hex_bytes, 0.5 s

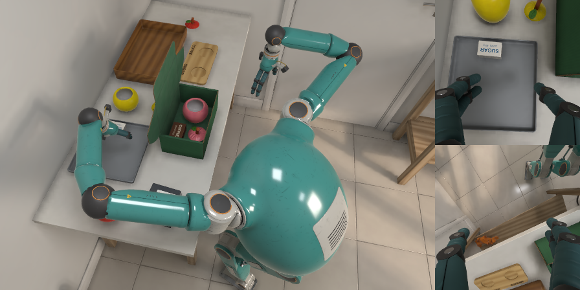R 231 1011 1015, 0 100 1, -61 0 -79, 126, tips 0 -75 146, 12 74 147, -12 74 147. L -356 1068 771, 8 91 40, 98 -1 -17, 90, tips 0 54 145, 12 -53 146, -12 -53 147. Base. Camera 1968, 3 82 57, 100 -3 0

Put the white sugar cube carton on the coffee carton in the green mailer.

800800800800800800000800800800800800800800800800BAE597A4B7C582B8AE48F800800800800800800800800800800800800
